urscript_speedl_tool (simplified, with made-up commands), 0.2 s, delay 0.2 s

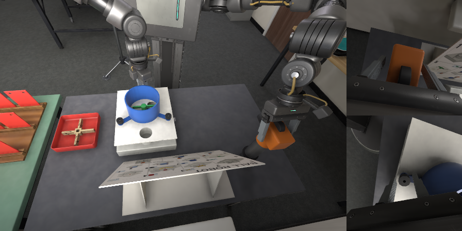R -117 540 545, 0 100 0, 61 0 -79, 40. L 352 440 246, 6 91 -40, -99 0 -14, 88. Base. Camera 667, 4 81 58, 100 -5 0

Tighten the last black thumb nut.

right: speedl(in_tool([-0.003, -0.001, 0.003, -0.01, 0.01, -1.92]), a=5)
right: rq_move(163)
left: speedl(in_tool([0.000, 0.000, 0.000, 0.00, 0.00, 0.00]), a=5)
left: rq_move(51)
set_base([0.000, 0.000, 0.00])
